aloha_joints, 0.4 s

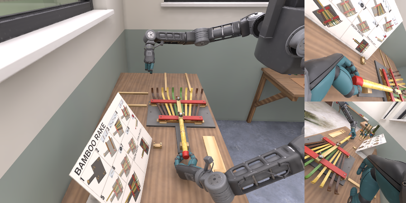R joints 68 20 -52 46 89 -84 -73, 665 -150 180, 0 0 -100, 0 100 0, 25, tips 16 19 106, 16 75 108, 6 43 74, -10 40 66. L joints 20 58 -39 59 141 -62 -5, 500 402 40, -14 -96 -25, -90 2 43, 22, tips 15 -26 124, 23 -64 125, 7 -63 125, -10 -43 56. Torso joints 397. Base. Camera 622 937 650, 3 -84 -54, -100 -3 0
[0.352, 1.005, -0.676, 1.025, 2.470, -1.085, -0.094, 0.23, 0.015, -0.026, 0.124, 0.023, -0.064, 0.125, 0.007, -0.063, 0.125, -0.010, -0.043, 0.056, 1.188, 0.349, -0.905, 0.804, 1.562, -1.473, -1.267, 0.26, 0.016, 0.019, 0.106, 0.016, 0.075, 0.108, 0.006, 0.043, 0.074, -0.010, 0.040, 0.066, 0.397, 0.000, 0.000, 0.000]

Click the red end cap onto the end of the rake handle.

[0.339, 1.005, -0.673, 1.059, 2.469, -1.062, -0.083, 0.07, 0.018, -0.055, 0.114, 0.021, -0.048, 0.120, 0.006, -0.050, 0.120, -0.010, -0.043, 0.056, 1.189, 0.356, -0.905, 0.805, 1.562, -1.477, -1.270, 0.26, 0.016, 0.019, 0.106, 0.016, 0.075, 0.108, 0.006, 0.043, 0.075, -0.010, 0.040, 0.066, 0.397, 0.000, 0.000, 0.000]
